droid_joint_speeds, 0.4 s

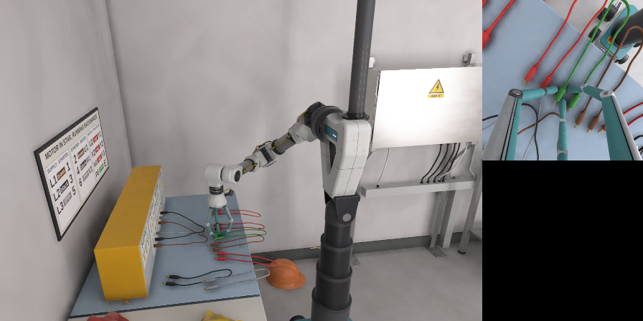R joints 33 44 -54 120 52 -99 -38, 456 -197 862, 0 0 -100, -12 99 0, 25, tips 0 -19 199, 17 10 199, -16 9 199. Torso joints 464. Base. Camera 477 1030 1675, -10 -93 -36, -99 11 -3

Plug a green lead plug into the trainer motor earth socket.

[0.00, 0.00, 0.00, 0.00, 0.00, 0.00, 0.00, 0.91, 0.000, 0.012, 0.001, -0.006, -0.003, -0.001, 0.014, -0.008, 0.000, 0.000, 0.000, 0.000, 0.000]
